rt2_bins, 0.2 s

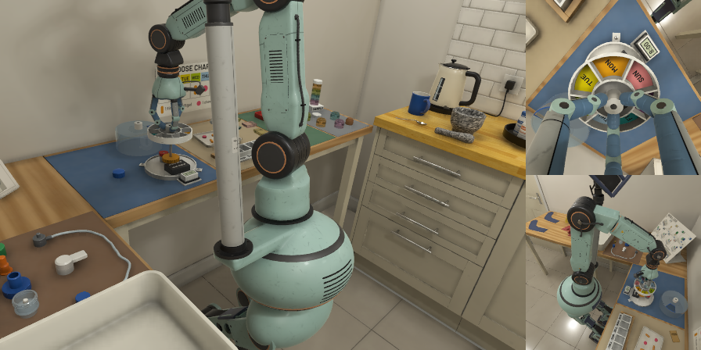R 325 104 144, 0 -2 -100, -33 94 -2, 20, tips 0 -17 146, 16 9 145, -15 9 145. Base. Camera -640 677 582, 62 -63 -47, -68 -73 10

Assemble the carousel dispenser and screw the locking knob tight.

0 128 127 126 128 128 128 247 128 128 128 128 128 128 128 128 128 128 128 128
